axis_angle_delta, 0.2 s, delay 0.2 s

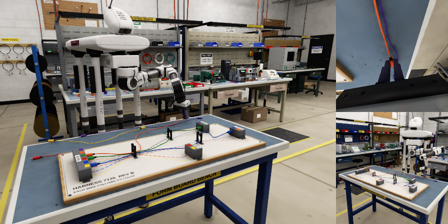R 537 243 38, 4 34 -94, -100 6 -1, 11. Base. Camera 1488 -805 437, -71 66 -25, 68 73 -1

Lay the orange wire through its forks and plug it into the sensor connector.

position: 1.5 -0.3 9.2; rotation: 0.47 -0.41 -0.78 1.7; gripper: 0.0
base: 0.0 0.0 0.0
